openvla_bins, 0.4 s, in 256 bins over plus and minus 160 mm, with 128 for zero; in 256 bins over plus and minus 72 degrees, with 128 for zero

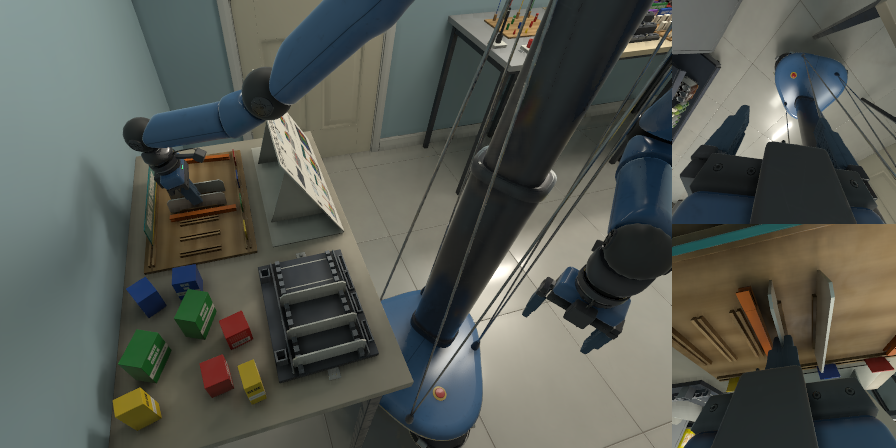R -377 -69 992, 24 58 78, -27 -73 62, 2. L 399 183 662, -3 66 76, -76 -50 41, 94. Base. Camera 762, 3 -65 -76

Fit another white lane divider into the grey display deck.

128 124 123 128 128 128 0 128 128 128 128 128 128 255 128 128 128
